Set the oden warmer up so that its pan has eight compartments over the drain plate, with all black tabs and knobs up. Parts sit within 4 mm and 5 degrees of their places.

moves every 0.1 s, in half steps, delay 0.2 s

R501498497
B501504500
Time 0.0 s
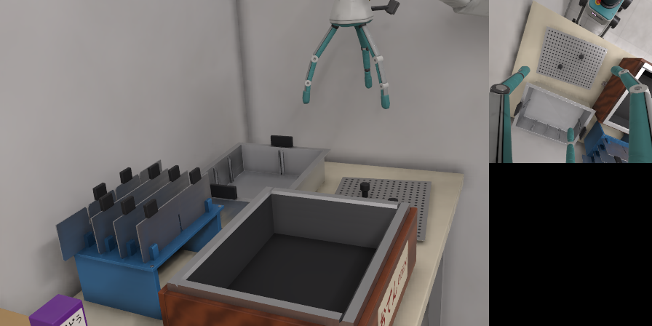C520 R551573531500600499449500414175t500404700i583548700m417548700e636533543

B502515500
B503530500
B505543500
B507553500
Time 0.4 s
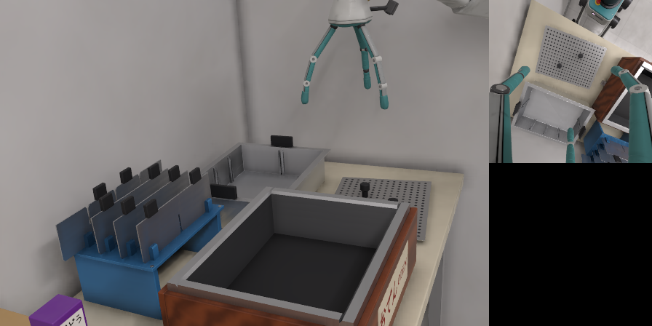C520 R548573528500600498449499414175t500404700i583548700m417548700e631533537

B507558501
B507558501
B507553500
B506546500
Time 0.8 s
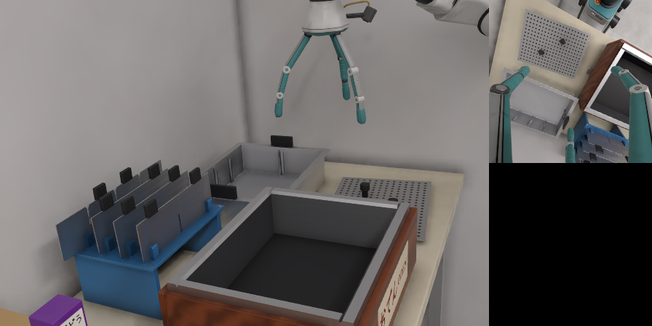C520 R531573504500600500449500414175t500404700i583548700m417548700e615532517

B505535500
B503522500
B501508501
hold
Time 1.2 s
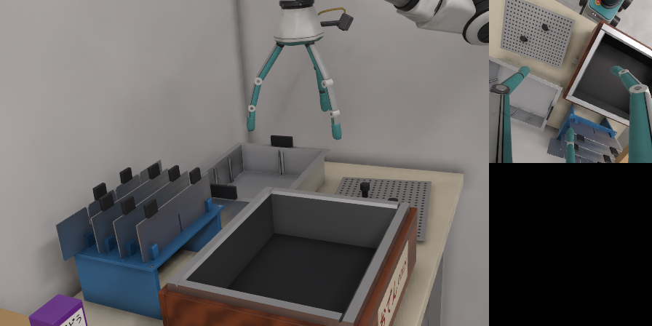C520 R520573491501600500449500414175t500404700i583548700m417548700e607533505

hold
hold
hold
hold
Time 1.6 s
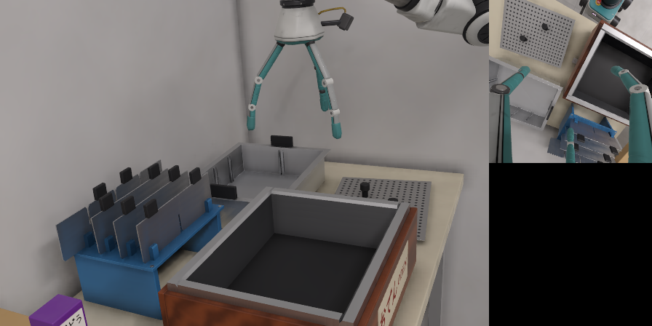C520 R522573494500600499449499414175t500404700i583548700m417548700e607533506

hold
hold
hold
hold
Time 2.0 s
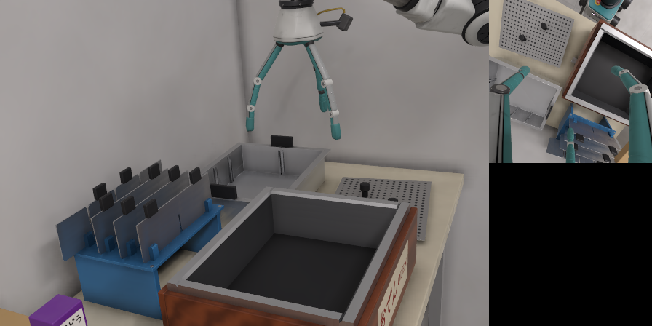C520 R521573492500600499449500414175t500404700i583548700m417548700e606533504

hold
B500500500
R504498501 B501501502
R508498504500502500500 B501502503
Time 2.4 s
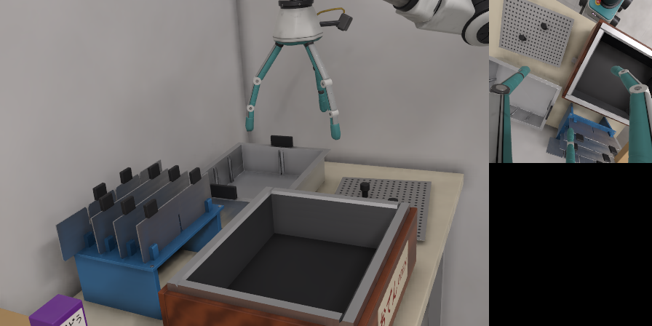C520 R521573492500600499449499414175t500404700i583548700m417548700e606533505

R512498509e510500516 B502502505
R517498513500504500500e515500524 B502503507
R524498519500504500500e520498531 B503504509
R527498524500506500500e525500536 B503504510
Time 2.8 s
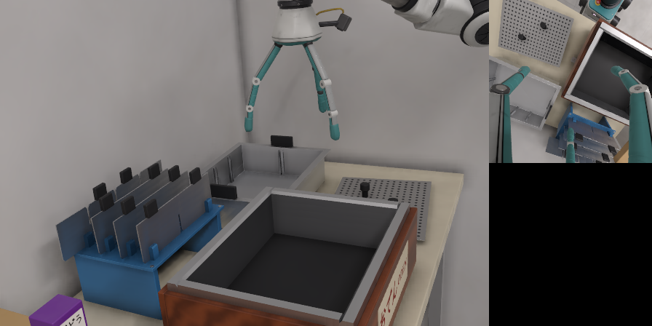C520 R520573491500600499450499413175t500404700i583548700m417548700e605533505

R530498528500506500500e531500540 B504505511
R537498534500506500500e533500544 B505506513
R541498537500508500500e538500547 B505506514
R544498541500508500500e541500550 B505506516
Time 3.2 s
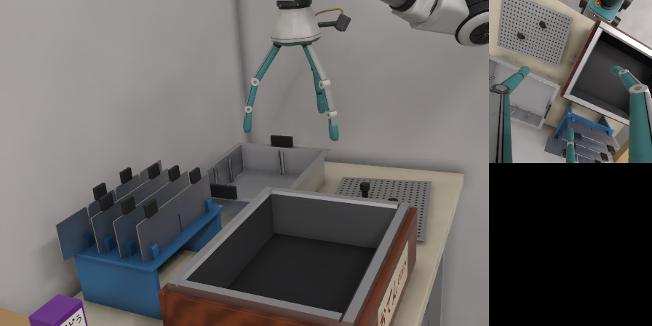C520 R520573491500600499450499413175t500404700i583548700m417548700e604533509

R549498546502508499500e545500553 B506507517
R553498547500510500500e549500555 B507508518
R553498552499510498500e552500555 B507508519
R557498554500510498500e555500556 B507509520
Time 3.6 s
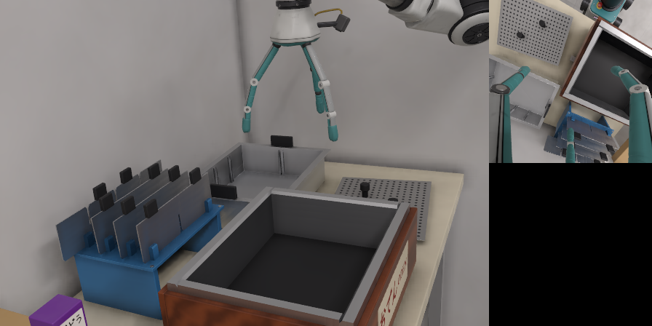C520 R519573490500600500450499413175t500404700i583548700m417548700e602534513

R561498558500510500500e558500556 B507509521
R564498558500512500500e564500558 B507509522
R563496561500512500500e566500556 B507509523
R567496565500512500500e569500554 B508510523
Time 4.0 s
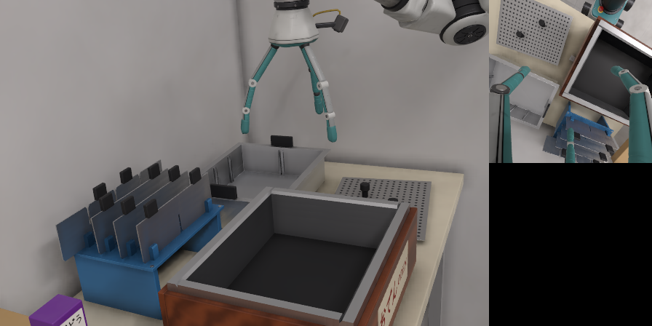C520 R519573490500600499451499413175t500404700i583548700m417548700e600534517

R568498566500512498500e570500553 B508510524
R568498567500514498500e572498552 B508510524
R569498566500514498500 B508510524
R570496567502514500500 B509510524
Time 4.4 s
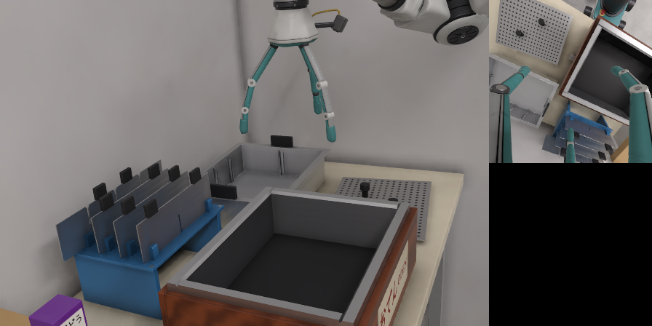C520 R518573489500600499451499413175t500404700i583548700m417548700e598535520

R570496566502512500500 B508510524
R569498567502512500500 B508510524
R570498566500512500500 B508510523
R568496566500512500500 B508510523
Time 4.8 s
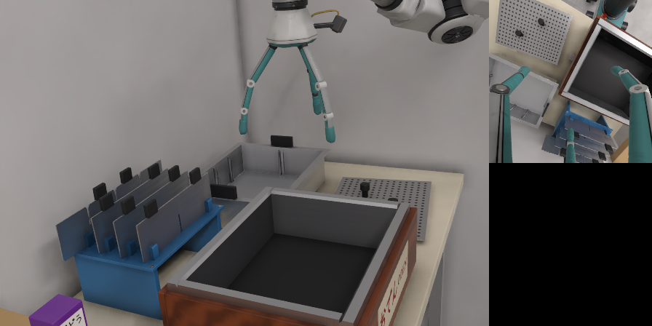C520 R518573489500600499451499413175t500404700i583548700m417548700e597534523

R565498563500512498500 B508510522
R564496560500512498500 B507509522
R561498559500512498500 B507509521
R560496558500512500500 B507508520
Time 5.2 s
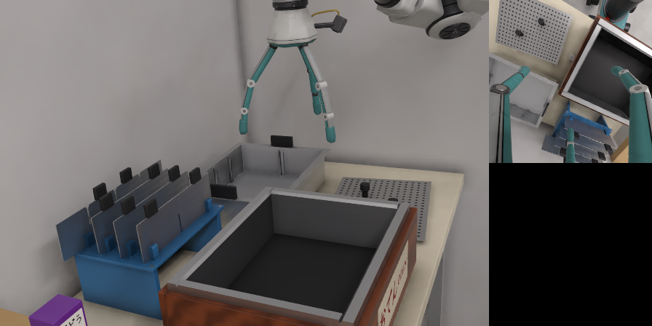C520 R518573489500600499451499413175t500404700i583548700m417548700e597532525

R557496555500510500500 B507508519
R553498552500510500500 B506508518
R550498548502508500500 B506507517
R546496543502508500500 B505506515
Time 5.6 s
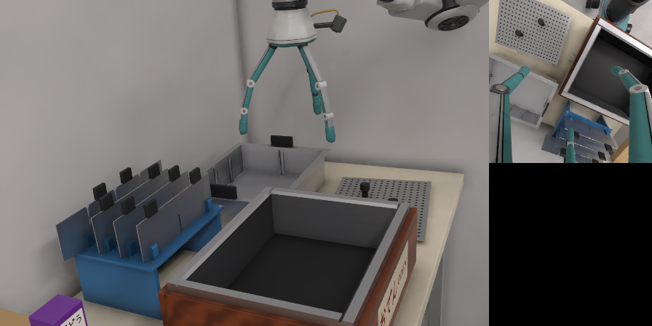C520 R518573489500600499451499413175t500404700i583548700m417548700e597528527

R544496541500508500500e557472530 B505506514
R540496537500508500500 B504506513
R534498533500506500500 B504505511
R531496527500506500500 B503504509
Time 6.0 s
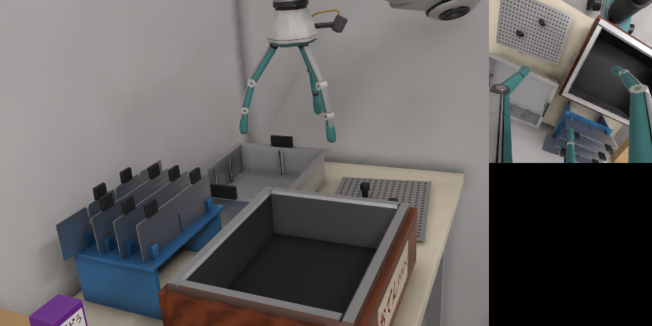C520 R518573490500600499451499413175t500404700i583548700m417548700e598523529

R527498524 B503503508
R521498519 B502502506
R516496513500502500500 B502502505
R513498508
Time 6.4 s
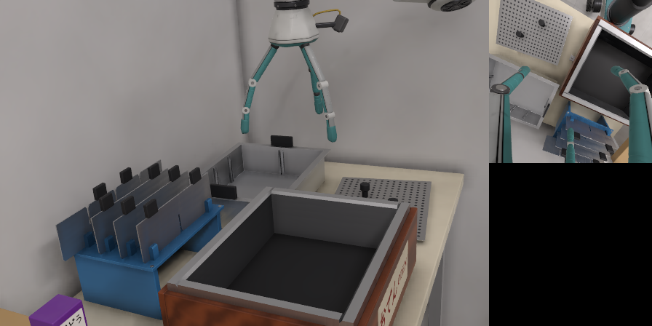C520 R519573490500600499451499413175t500404700i583548700m417548700e600519531

R508496503
hold
hold
hold
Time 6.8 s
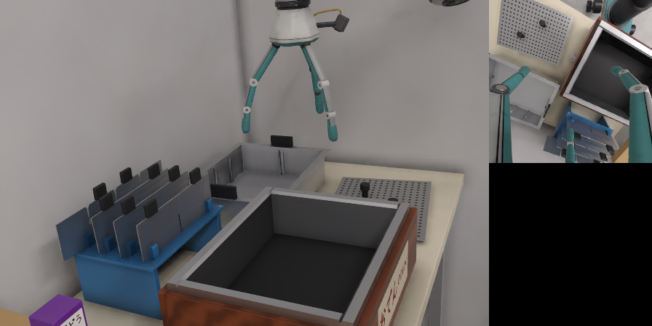C520 R520573491500600499451499413175t500404700i583548700m417548700e600518531

hold
R495502519t500505500i496498500m504498500e507464517
R488506547500498500500t500510500i491495500m509495500e512448524
R477510585t500512500i490494500m510494500
R470514615502496500500t500511500i491494500m509495500
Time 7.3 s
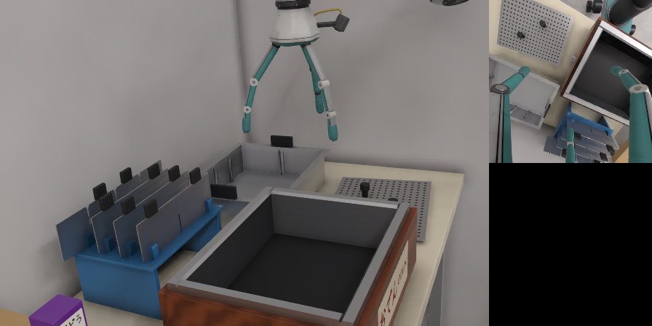C520 R519574492500600499451499413172t500408700i580546700m420546700e601514533

R463516636t500511500i491495500m509495500
R459514645504496501500t500511500i490495500m509495500
R458514651504496499500t500511500i490495500m509494500
R460512651504496499500t500511500i490494500m509494500
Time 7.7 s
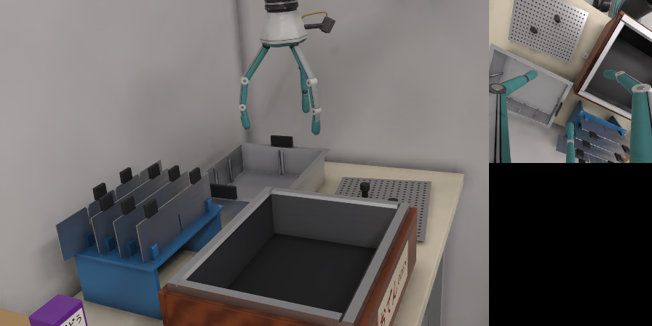C520 R514576511500600499452500412141t500424700i567538700m433539700e602509535

R460510651506496499500t500511500i491494500m510495500
R461514647506496499500t500511500i490494500m510495500
R465544632506496499500t500511500i490494500m510495500
R471578611506496499500t500511500i490494500m510494500
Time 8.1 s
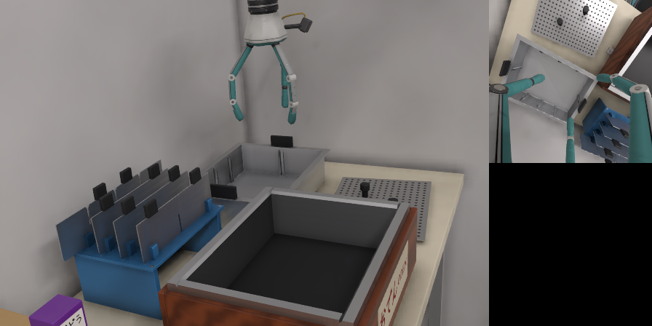C520 R506579536501600501454501411111t500439700i554531700m446531700e597509534

R480610584t500512500i490494500m510494500
R485626562t500512500i490494500m510494500
R491616541504498501500t500510500i490494500m510494500
R493596527i495498500m504497500
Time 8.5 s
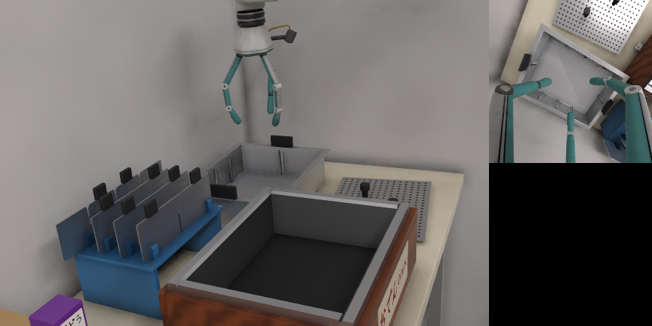C520 R501591554502600502456503410080t500455700i541523700m459524700e589516529

R498560514i496498500m504497500
Rt500506499i493496499m507496499
R502508500t500501500i499499500m502499500
Rt500499500
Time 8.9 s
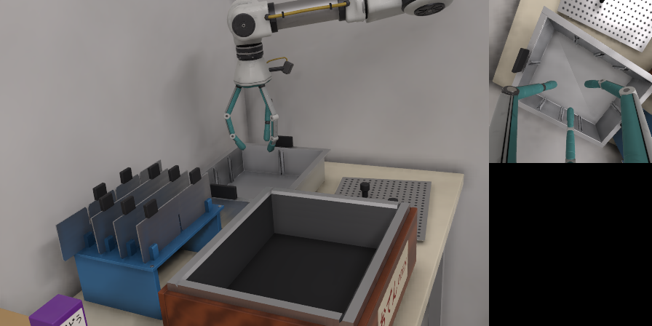C520 R500606559502600503457504410063t500463700i533519700m466519700e586521526

Rm498501500
hold
hold
hold
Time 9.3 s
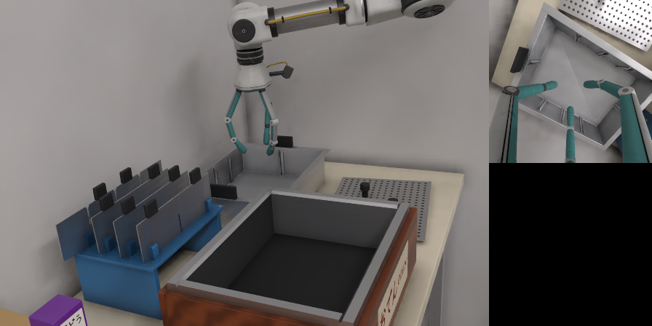C520 R500607559502600504457504410061t500463700i532518700m468518699e586522525

R503494496
R505492495
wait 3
R503500496
R502520498t500494500i505503500m495503500
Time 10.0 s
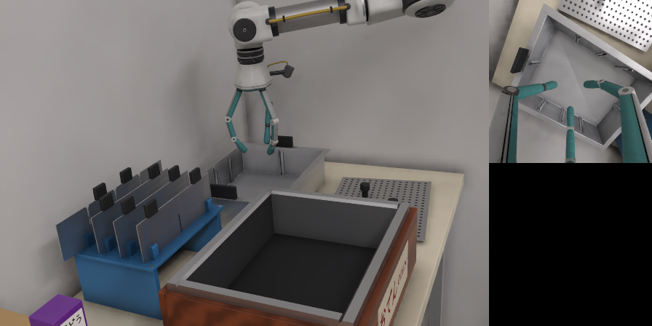C520 R500607559502600504457504410061t500463700i532518700m468518699e586521526

R504546503t500490500i509505500m492505500
R505574509
R509590518
R515596529500500500500
